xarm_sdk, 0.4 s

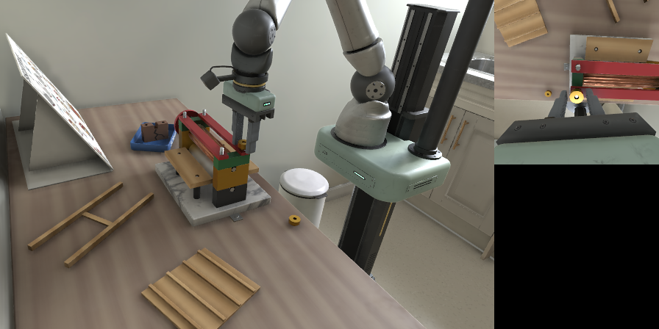R 489 72 167, 0 0 -100, 13 -99 0, 36. Base. Camera 851 637 506, -48 -72 -50, -86 51 8
arm.set_servo_cartesian([489.2, 71.9, 167.2, 179.9, -0.1, 7.3])
arm.set_gripper_position(278)
base.move(0.0, 0.0, 0.0)

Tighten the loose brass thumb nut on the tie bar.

arm.set_servo_cartesian([489.3, 72.0, 167.8, 179.9, -0.1, 7.1])
arm.set_gripper_position(0)
base.move(0.0, 0.2, 0.0)
